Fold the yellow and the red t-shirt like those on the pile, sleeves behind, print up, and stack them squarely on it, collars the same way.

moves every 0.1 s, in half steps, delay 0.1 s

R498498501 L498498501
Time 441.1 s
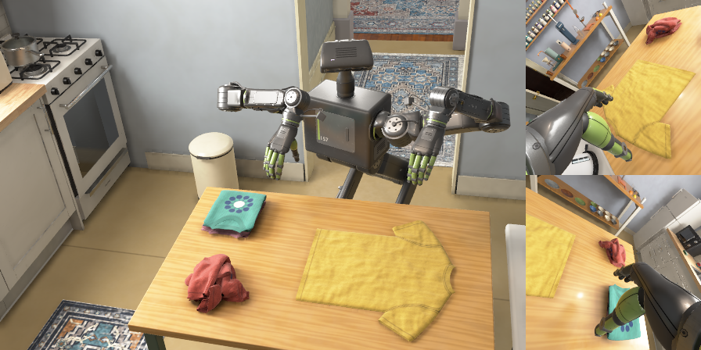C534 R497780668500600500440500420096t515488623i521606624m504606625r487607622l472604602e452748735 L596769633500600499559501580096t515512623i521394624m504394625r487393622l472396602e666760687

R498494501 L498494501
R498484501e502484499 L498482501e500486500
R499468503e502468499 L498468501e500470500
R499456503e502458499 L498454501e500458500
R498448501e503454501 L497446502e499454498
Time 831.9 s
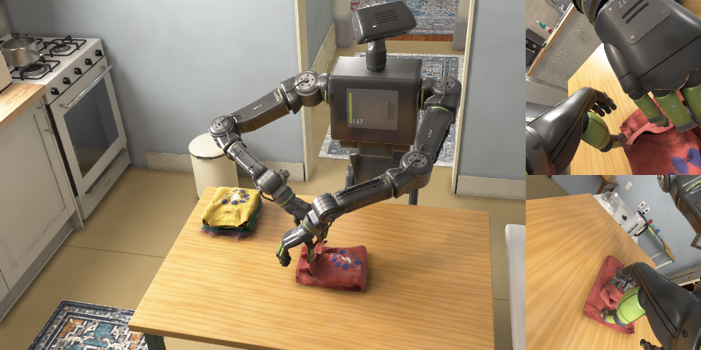C534 R512818628506599489596491472050t515514625i521579625m504580625r487580622l472582609e448761702 L500818599505599488595492472049t515485624i521421625m504421625r487420621l472418609e590760622

R496480501506500508500 L508478502507500507500
R494480499507500507500 L509478503507502507500
R497480499507502507500 L509480503507502507500e513496494
R500486500 L508488502
R503494501501500502500 L506494501
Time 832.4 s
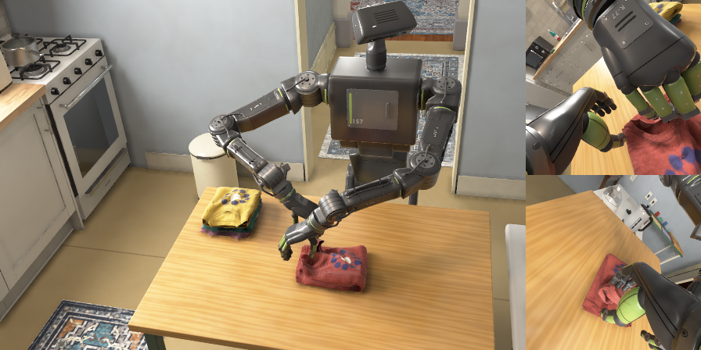C534 R510813628499600494596500470050t515514625i521579625m504580625r487580622l472582609e448759699 L502813599499600495596500471049t515485624i521421625m504421625r487420621l472418609e595759619

hold
hold
hold
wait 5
R521498495505500507500 L524496496
R538500488508500512500 L545494488
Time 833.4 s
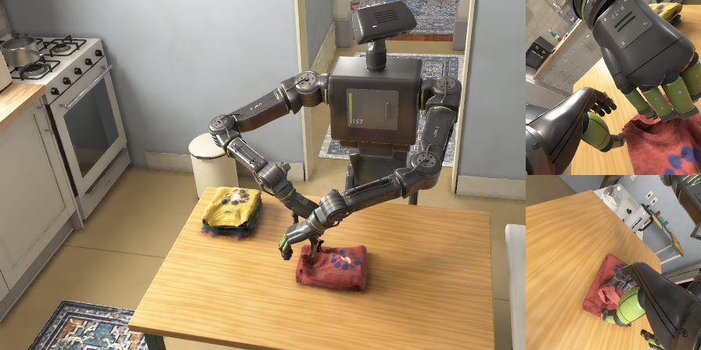C534 R510813628498600495595500470050t515514625i521579625m504580625r487580622l472582609e448758698 L502813600499600495596500470049t515485624i521421625m504421625r487420621l472418609e595758619

R543504485509500513500 L552492484
R540506487509500513500 L544492487
R529508492509500513500 L529494492
R518508498506500513500 L518496498
R510516500504500509500
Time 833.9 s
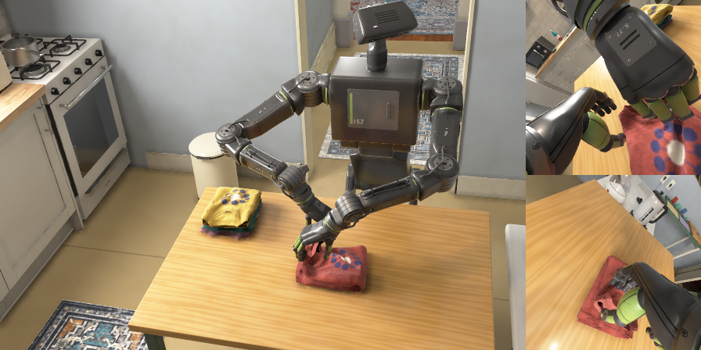C534 R520815625486599504595515471050t515514625i521579625m504580625r487580622l472582609e454760685 L513812596499600495596500471049t515485624i521421625m504421625r487420621l472418609e606759615

R506522501502500506500
R504524499501500504500
R503522501501500504500
R498512504 L499498503
R493504505 L495498503
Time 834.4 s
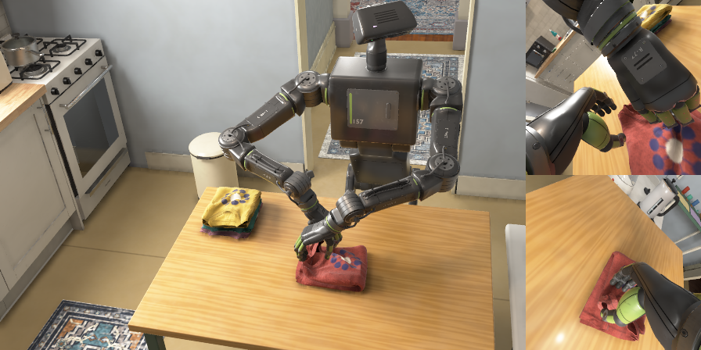C534 R520821625480598506594521472050t515514625i521579625m504580625r487580622l472582609e456762682 L513812596499600495596500471049t515485624i521421625m504421625r487420621l472418609e607759615

R487500506 L489496505
R481498511 L486496507
R476498511 L483498507
R476498511 L483498507
R476500511 L486498507
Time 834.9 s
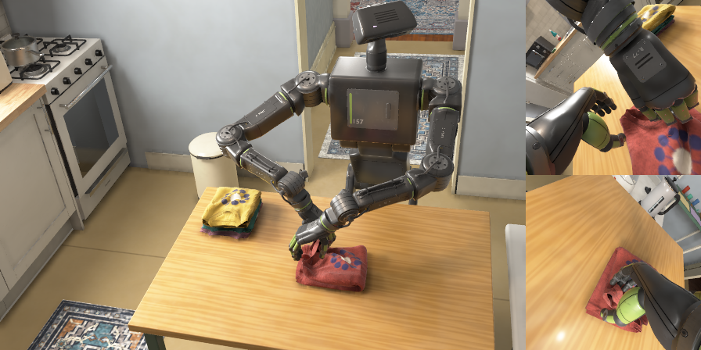C534 R515822627480598506594520471050t515514625i521579625m504580625r487580622l472582609e454761685 L509812597499600495596500471049t515485624i521421625m504421625r487420621l472418609e603759616

R476500511 L486498507
R478500510 L487498506
R480500509 L489498505e483492504
R481502508e494492509 L491498504
R481502508 L492498506
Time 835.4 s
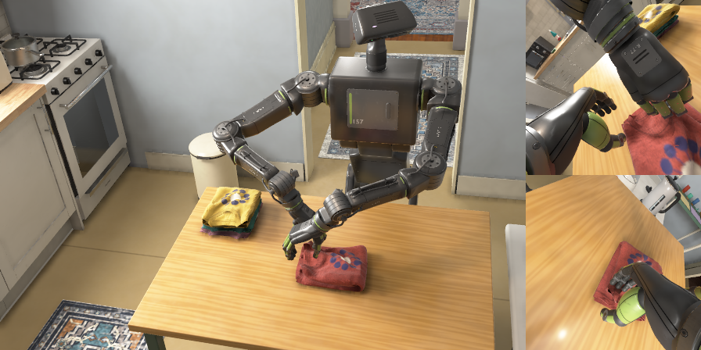C534 R508823629480598506594520471050t515514625i521579625m504580625r487580622l472582609e451760691 L504812598499600495596500471049t515485624i521421625m504421625r487420621l472418609e598758618

R481504508 L492498506
R482506510 L492500506
R482504510 L493500505
R482504510 L495500503
hold
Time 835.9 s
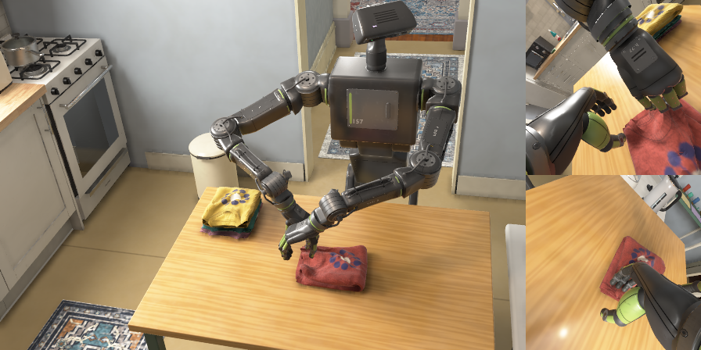C534 R502825631480598506594520471050t515514625i521579625m504580625r487580622l472582609e449759696 L501813599499600495596500471049t515485624i521421625m504421625r487420621l472418609e594758619

R498498501
hold
hold
R503484501499500498500t500497500i500503500m500503500r500503500l500503500 L504498502502500499500t500503500i500497500m500497500r500497500l500497500
R503472501498500494500 L506500501505500497500
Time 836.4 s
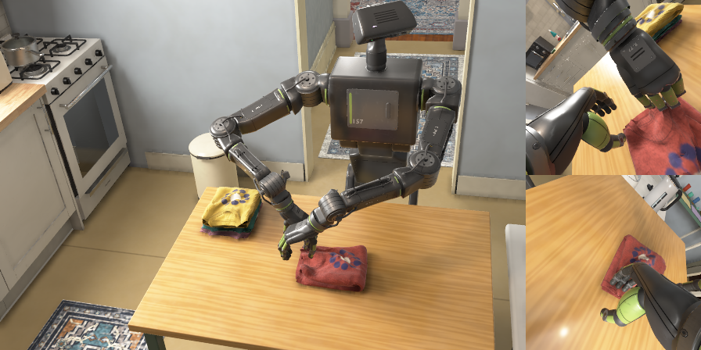C534 R501824631481598506594520471051t515514625i521579625m504580625r487580622l472582609e449759696 L501813599499600495596500471050t515485624i521421625m504421625r487420621l472418609e594758619

R503470501498500489500m500502500 L506502501505500497500
R506476498496500491500 L508502502505500497500
R514484495497500488500 L513504501
R523488491496500483500 L514504500501500497500
R531490489494500485500 L516506499499500496500
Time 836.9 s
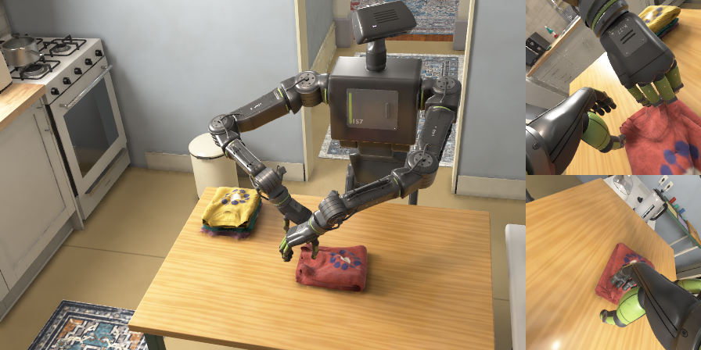C534 R503818630491600503595509471056t515512625i521582625m504582625r487582622l472585609e448758698 L503814599502600499596498471055t515488624i521418625m504418625r487418621l472415609e593758620

R535494488494500485500 L516506499498500494500
R533496487495500482500 L514508500
R525498490496500483500 L510510500498500497500
R517502496496500491500 L508516502
R511510498 L507518503
